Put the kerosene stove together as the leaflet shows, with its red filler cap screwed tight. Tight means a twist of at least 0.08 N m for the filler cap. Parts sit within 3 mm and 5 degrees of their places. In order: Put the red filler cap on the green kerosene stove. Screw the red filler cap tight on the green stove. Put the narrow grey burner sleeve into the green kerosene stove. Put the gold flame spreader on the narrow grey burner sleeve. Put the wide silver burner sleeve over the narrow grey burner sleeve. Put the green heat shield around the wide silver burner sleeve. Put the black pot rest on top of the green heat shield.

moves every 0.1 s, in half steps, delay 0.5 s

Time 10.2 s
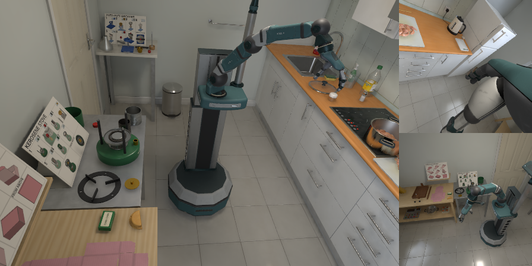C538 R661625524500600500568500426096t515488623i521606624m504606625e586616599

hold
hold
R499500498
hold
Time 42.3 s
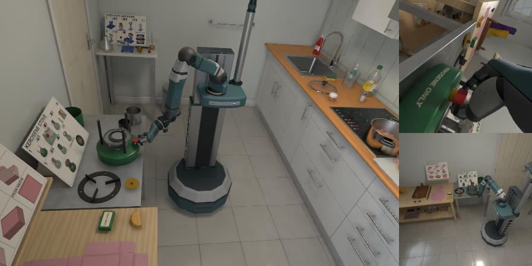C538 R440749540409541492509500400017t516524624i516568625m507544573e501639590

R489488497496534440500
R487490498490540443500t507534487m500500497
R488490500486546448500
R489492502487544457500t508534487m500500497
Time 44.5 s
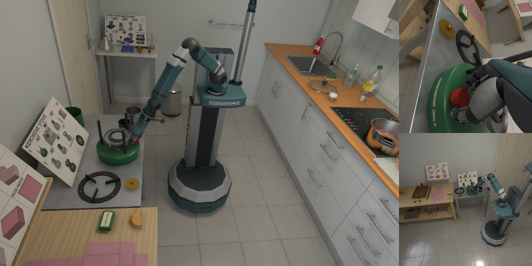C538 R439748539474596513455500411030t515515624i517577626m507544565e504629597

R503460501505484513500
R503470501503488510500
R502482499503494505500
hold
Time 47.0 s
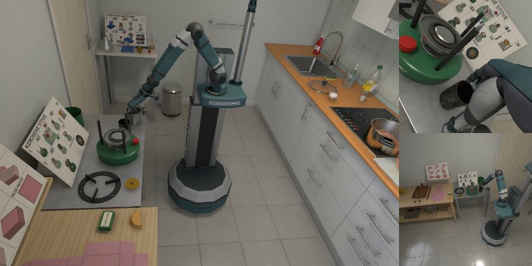C538 R428734582499600503410500456063t515494624i515600626m507543575e508615620

hold
hold
R500510500
R500522500
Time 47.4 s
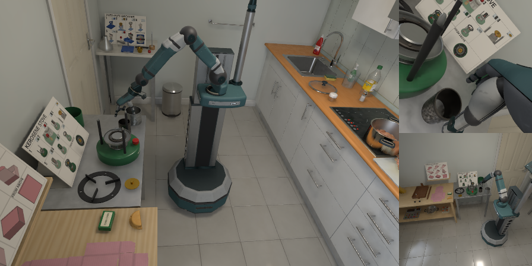C538 R414733581500600500407500463062t515494624i515600626m507543575e500621619

R500538500
R500548500
R500550500
R500544500
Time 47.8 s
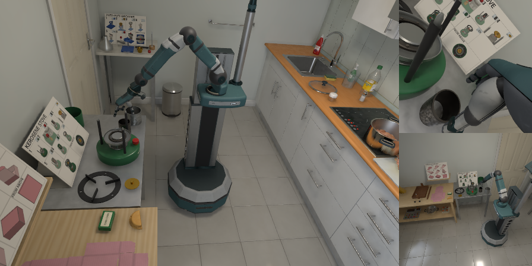C538 R414734581500600500407500463062t515494624i515600626m507543575e500621619

R500534500
R500526500
R501514502
hold
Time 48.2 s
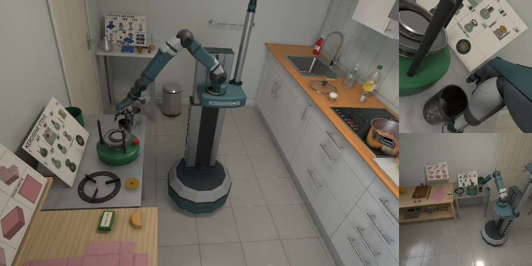C538 R414743581500600500407500463062t515494624i515600626m507543575e496625618

hold
hold
Rt500506500i500497500
hold
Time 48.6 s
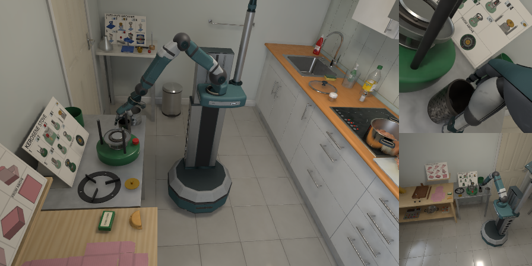C538 R414750581500600500407500463062t515494624i515600626m507543575e492629616

Ri500497500
Rt500505500i500497500
Rt500505500i500497500
Rt500506500i500497499
Rt500505500i500497499
Rt500505500i500497500
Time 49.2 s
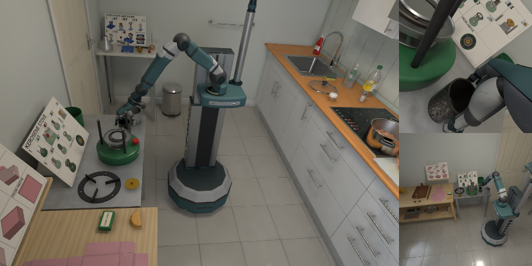C538 R414750581500600500407500463057t515498624i515597626m507543575e492630616

Rt500505500i500494500
Rt500505500i500494500
Rt500502500i500497500
Rt500509500i500492501m500500498
Rt501515499i501486500m500500497
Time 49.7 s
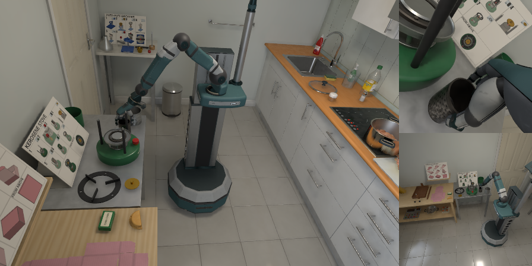C538 R414750581500600500407500463047t515506624i515591625m507543575e492630616

Rt501517499i501484500
Rt501517499i501483500m500500497
Rm500500497
Rm500500497
Rm500500497
hold
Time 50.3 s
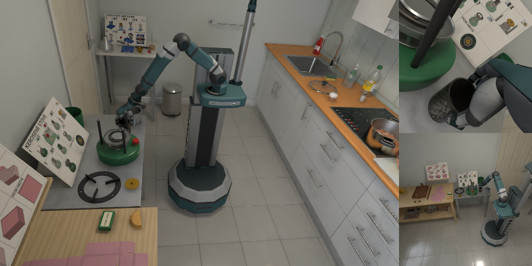C538 R414750581500600500407500463043t515508624i515588625m507544572e492630616

R500494500t500517499m500500497
R500486500
R500468500m500500497
R500448500
R500434500
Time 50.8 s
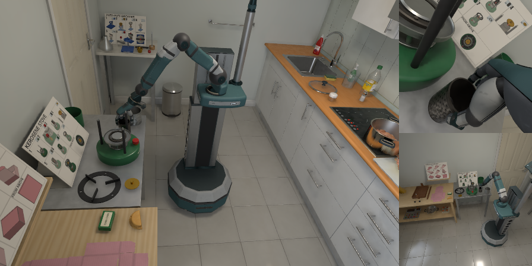C538 R414750581500600500407500463043t515508624i515588626m507544568e492630616

R500430500t501517499m500501498
R500440500
R500460500
R500478500
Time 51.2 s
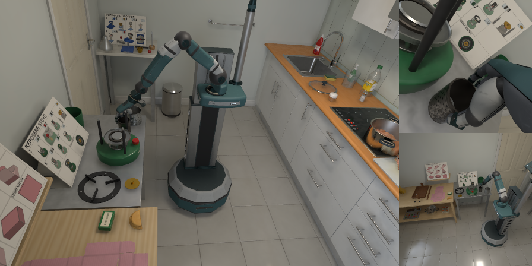C538 R414745581500600500407500463043t515508624i515588626m507544565e494628617

hold
hold
hold
R491490496
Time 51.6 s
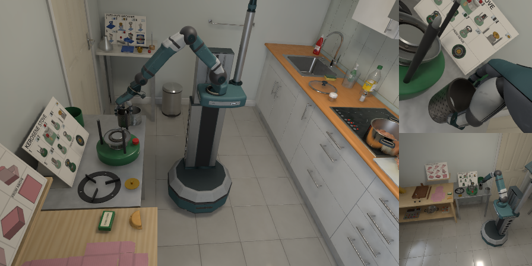C538 R414731581500600500407500463043t515508624i515588626m507545563e500621619

R481478490
R467462482
R453444470500498500500
R446430450500496500500
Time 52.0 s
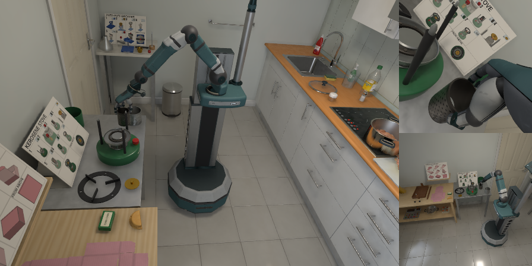C538 R414730581500600500407500463043t515508624i515588626m507545563e502620620

R451424431500492500500
R477438412500488500500
R507456397498484501500
R537478391499480503500
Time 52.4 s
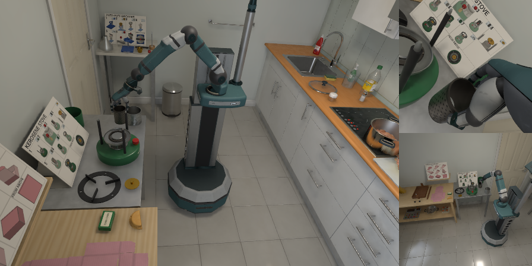C538 R408723578500600500407500463043t515508624i515588626m507545563e501620619

R557496395499480503500
R559514411500484500500
R551524429500486500500
R534528455
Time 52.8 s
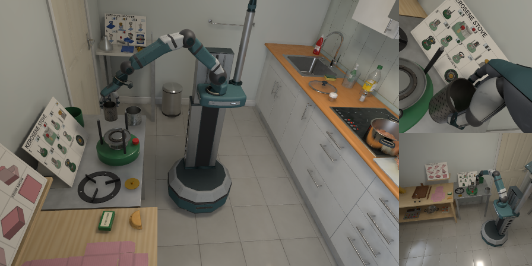C538 R401709561501600500410501456043t515508624i515588626m507545563e499624615

R518526478500496500500
R507516492
hold
hold
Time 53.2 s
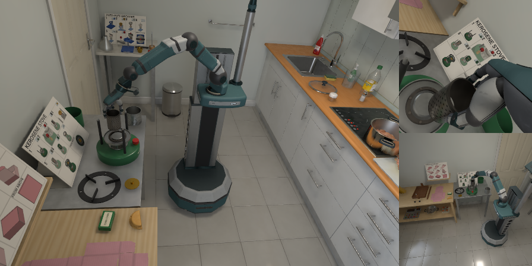C538 R412710541500600500417500444043t515508624i515588626m507545563e502625607

hold
R500508500
R500520500
R500524500
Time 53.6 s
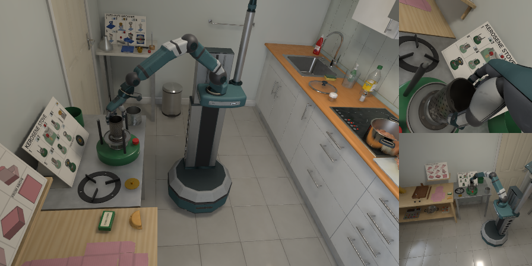C538 R415714537500600500419500441043t515508624i515588626m507545563e502626604

R500522500
R501520502
R501516502
R500510500t502517498
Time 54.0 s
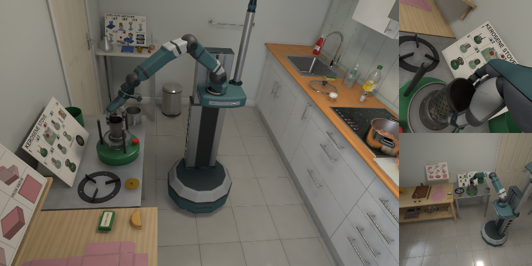C538 R415716537500600500419500441043t515508624i515588626m507545563e502627604

hold
hold
hold
Rt501508500i501492500
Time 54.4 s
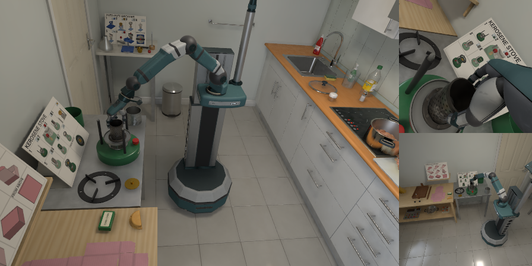C538 R415720537500600500419500441043t515508624i515588626m507545563e501628603

Rt499500500i500499500
Rt500498500i500502500
Rt500496500i500504500
Rt500489500i500509500m500499503
Rt500489500m500499506
Rt500493500i500502500
Rm500500506
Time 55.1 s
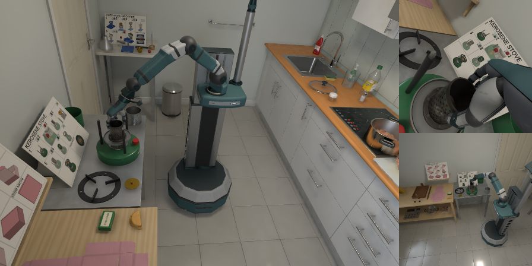C538 R415721537500600500419500441045t515507624i515590626m507545563e500629603

R500492500t500501500m500500506
R500480500
R500462500
R500440500
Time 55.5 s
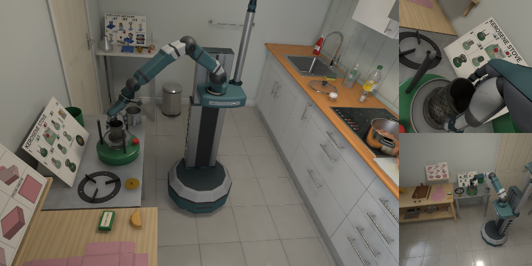C538 R415721537500600500419500441059t515497624i515599625m507544567e500629603

R501438502
R500452500m500500501
R500474500
hold
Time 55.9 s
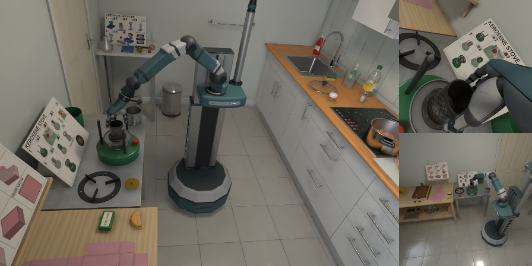C538 R415718537500600500419500441057t515497624i515596626m507543573e501628603

R500498500
hold
hold
R504490495499502498500t500513500i500490500
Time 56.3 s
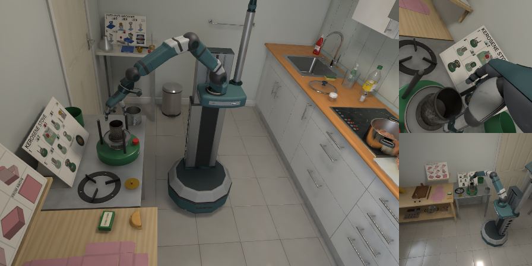C538 R415707537500600500419500441057t515497624i515596626m507543574e504624605

R511482487496502498500i500489500
R528480468494502497500t500512500i500490500
R544486447490504494500t500511500i500491500
R559494429488506491500t500511500i500490500
R567504420485506490500t500510500i500490500
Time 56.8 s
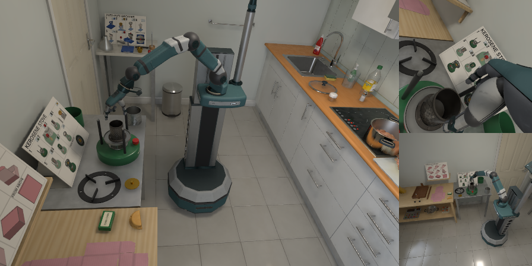C538 R415706537500600500419500441057t515497624i515596626m507543574e504624605

R564526415486504492500t500504500
R556548413489500493500t500507499i501491498m500500499
R545566414493496495500t500501500i500495500m499500500
R535576417495494496500t500503500i500497500
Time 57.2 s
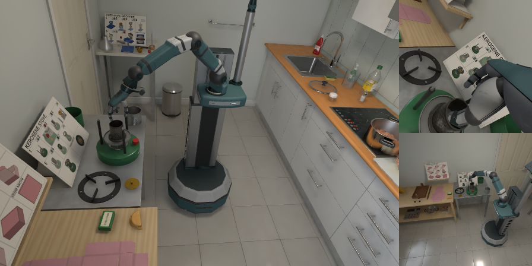C538 R422702528504600494417500444035t515513624i515582626m507543574e507623604

R529584421496492498500t501508498i501491498m500500499
R522590423497492499500t500501500i499500500m500500501
R517592426498492501500i500501500
R517590430498492501500m500500501
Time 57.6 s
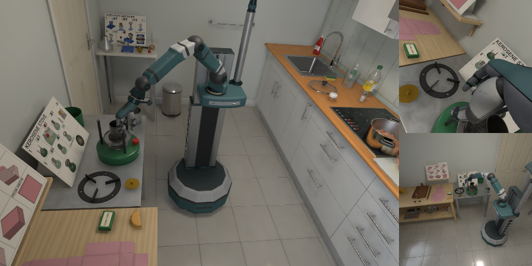C538 R437712507510598485417500445019t515522624i515570625m506543574e509628594

R518578439498492501500
R514566448498494501500
R510546464498496501500
R507528480
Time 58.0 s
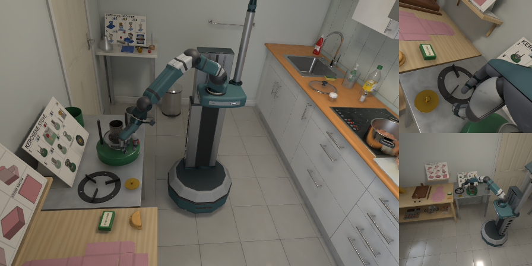C538 R441728492512598485420501441014t516526623i515567625m506543574e507638585

R502512492498498501500
R501502497
hold
hold
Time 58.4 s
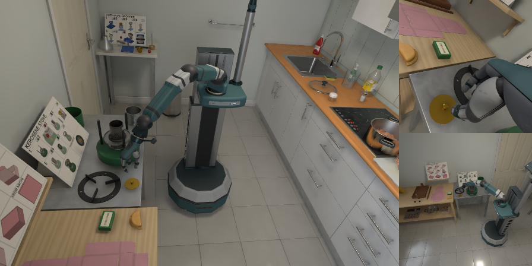C538 R445745480513598485423501436018t515523624i516570625m506543575e505656575

R500510500
R498524501
R498538501500500500500
R498548501
R498550501
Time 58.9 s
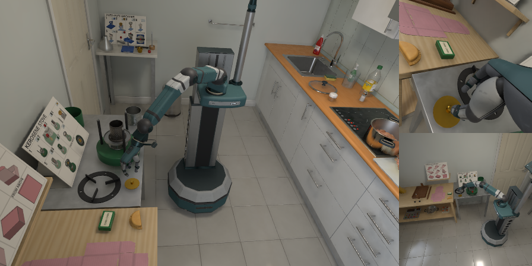C538 R445747478513598485423500436018t515523624i516570625m506543575e505660573

R497544499
R500534500
R501526502
R500514500
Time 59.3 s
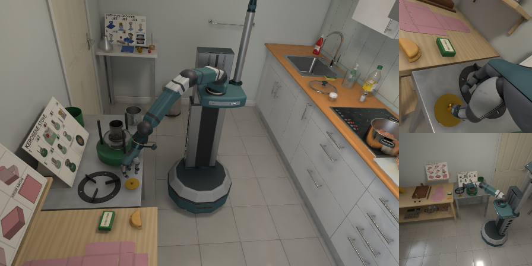C538 R445752478513598485423500436018t515523624i516570625m506543575e504663573

R500504500
hold
hold
Rt500505500i500496500
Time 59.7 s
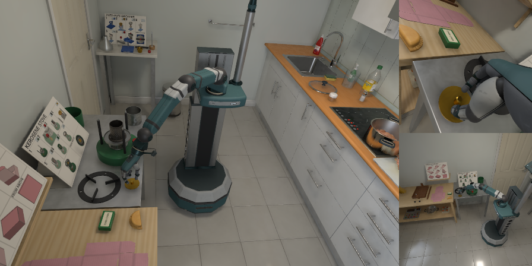C538 R445761478513598485423500436018t515523624i516570625m506543575e503670571

hold
hold
Rt500504500i500496500
Rt500504500i500496500
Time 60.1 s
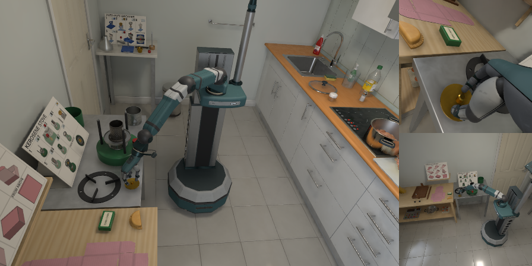C538 R445763478513598485423500436018t515523624i516570625m506543575e503671571

Ri500496500
Rt500504500i500496500
Rt500503500i500496500
Rt500504500i500495500
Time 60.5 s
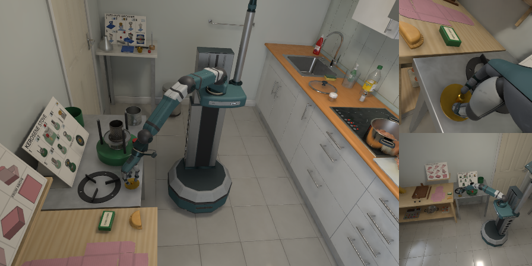C538 R445763478513598485423500436012t515528624i516566625m506543575e503671571

Rt499504500i500495500
Rt499500500i500499500
Rt500505498i501494498m500500499
Rt501511496i502488495m500500497
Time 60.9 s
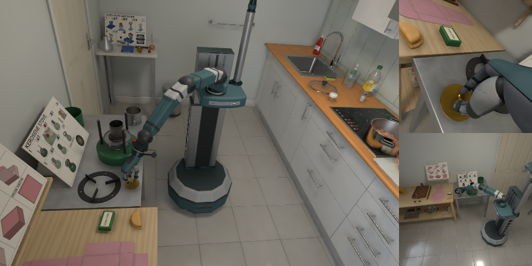C538 R445763478513598485423500436005t516532624i516562625m506543575e503671571

Rt502516495i503485494
Rm500500497
R500498500m500500497
R500490500m500500497
R500478500m500500497
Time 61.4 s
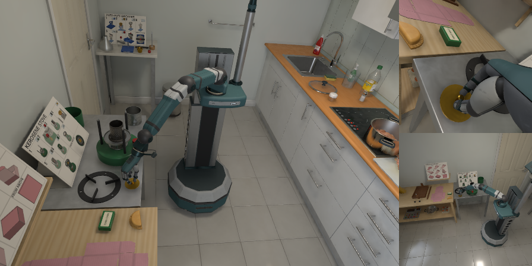C538 R445763478513598485423500436003t515533624i516559626m506543574e503671571

R500456500
R500438500t502515495m500500497
R500432500
R500434500
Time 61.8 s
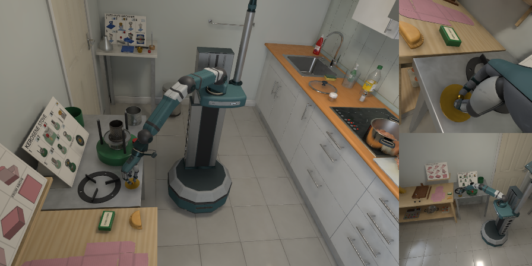C538 R445763478513598485423500436001t515535624i517558625m506543571e503671571

R500450500i501486495m500500497
R500470500
R500488500
Rm500501498
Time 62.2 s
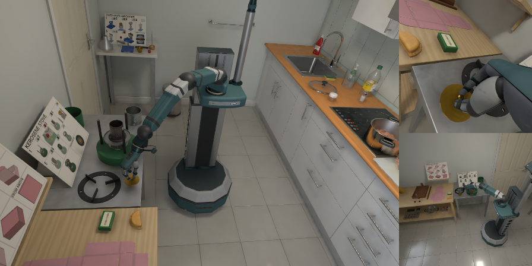C538 R445754478513598485423500436001t515535624i517558625m506544568e504665572

R500498500
hold
R500496500
R495488503
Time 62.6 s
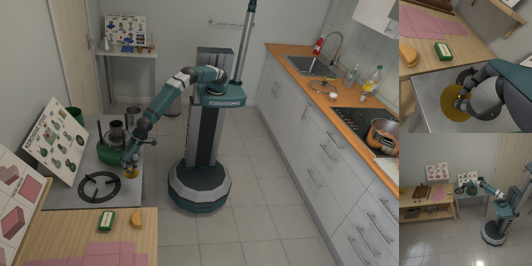C538 R445744478513598485423500436001t515535624i516558625m506544564e505658574

R488474507500502500500
R477450516500504500500
R466428522500506500500
R457408529500508500500
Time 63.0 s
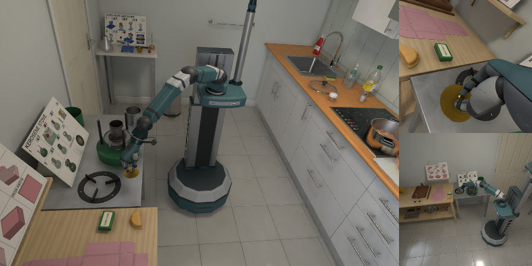C538 R445743478513598485423500436001t515535624i516558625m506545563e505658574

R452398537500510500500
R448396546500510500500
R447402556502510499500
R447414572502512499500
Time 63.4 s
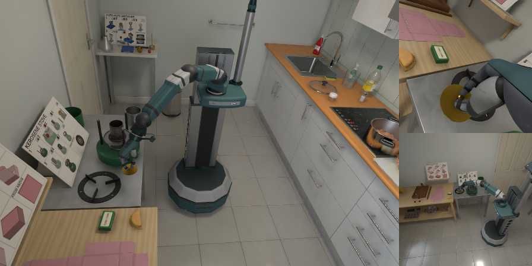C538 R442737480512598485422500437001t515535624i516558625m506545563e505655576

R449428587500514500500
R455448602500516500500
R461468612500516500500
R469488619502516499500
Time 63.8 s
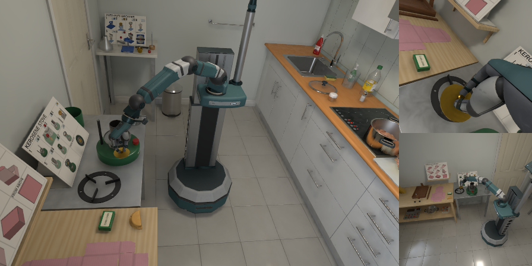C538 R430713489511598483418499443001t515535624i516558625m506545563e503644584

R478506621502516499500
R485526606502514499500
R490540582502512499500
R493540548
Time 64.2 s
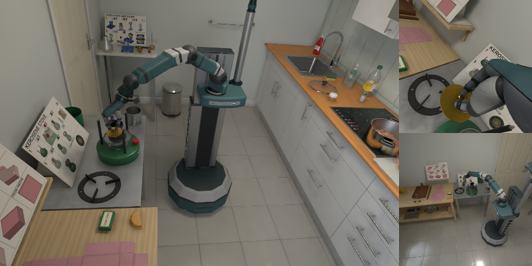C538 R421700506509598482413500452001t515535624i516558625m506545563e502635592

R496532521500502500500
R499516505
R499506503
R498500501500500500500
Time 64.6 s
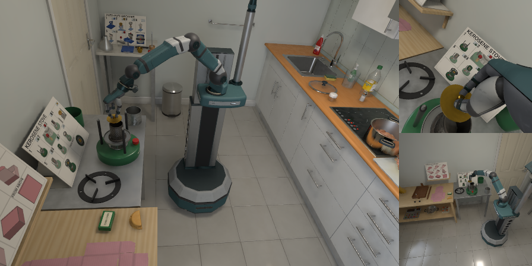C538 R416701530507598481407500462001t515535624i516558625m506545563e505624604

hold
hold
hold
R501508502
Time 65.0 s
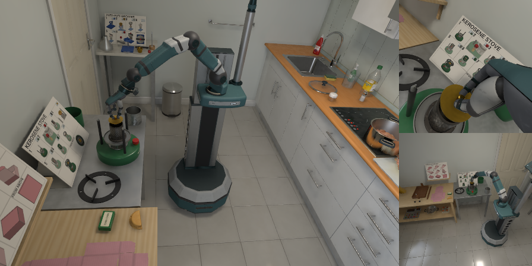C538 R415708536507598481406500465001t515535624i516558625m506545563e504623606

R503516501
R502520499
R500520500
R501518502
R501514502
